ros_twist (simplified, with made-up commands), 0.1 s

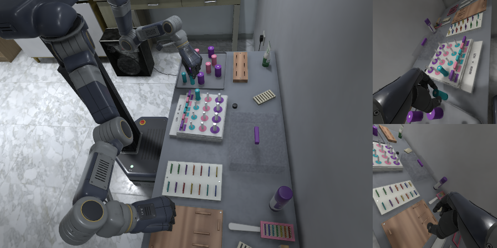R 372 -632 247, 0 0 -100, 92 40 0, 17, tips 15 24 124, 15 69 126, 6 44 74, -10 40 66, -21 39 60. L 384 35 117, 0 0 -100, -71 70 0, 8, tips 15 -30 124, 15 -62 125, 6 -44 69, -10 -40 61, -21 -40 55. Base. Camera 529 -756 881, -15 55 -82, 99 9 -12

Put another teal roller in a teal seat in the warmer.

right_twist: {linear: {x: 0.000, y: 0.000, z: 0.000}, angular: {x: 0.00, y: 0.00, z: 0.00}}
right_gripper: {position: 0.017}
right_thumb: {thumb_x: 0.000, thumb_y: 0.000, thumb_z: 0.000}
right_index: {index_x: 0.000, index_y: 0.000, index_z: 0.000}
right_middle: {middle_x: 0.000, middle_y: 0.000, middle_z: 0.000}
right_ring: {ring_x: 0.000, ring_y: 0.000, ring_z: 0.000}
right_little: {little_x: 0.000, little_y: 0.000, little_z: 0.000}
left_twist: {linear: {x: 0.031, y: -0.172, z: 0.126}, angular: {x: 0.00, y: 0.00, z: 0.00}}
left_gripper: {position: 0.000}
left_thumb: {thumb_x: 0.000, thumb_y: 0.000, thumb_z: 0.000}
left_index: {index_x: 0.000, index_y: 0.000, index_z: 0.000}
left_middle: {middle_x: 0.000, middle_y: 0.000, middle_z: 0.000}
left_ring: {ring_x: 0.000, ring_y: 0.000, ring_z: 0.000}
left_little: {little_x: -0.006, little_y: 0.002, little_z: -0.014}
cmd_vel: {linear: {x: 0.000, y: 0.000}, angular: {z: 0.00}}
